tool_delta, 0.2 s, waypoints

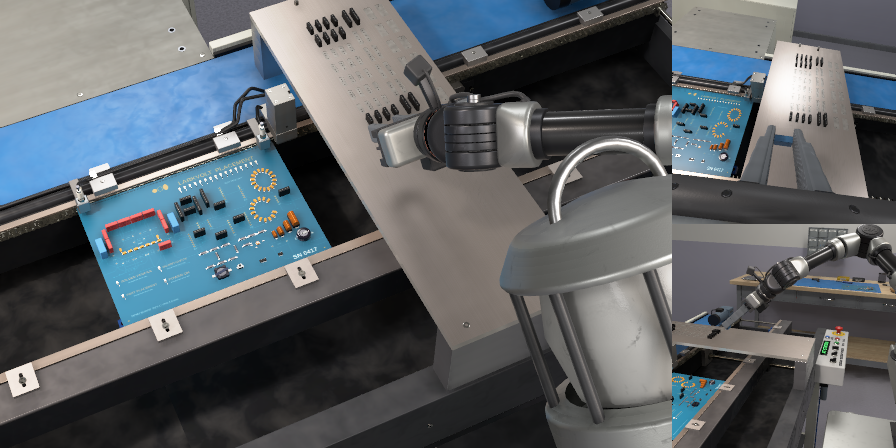R 57 1121 1011, -32 68 66, 90 0 43, 25. Camera 1441, -1 80 60, 100 1 0

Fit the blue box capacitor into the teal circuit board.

R503428504500500500493
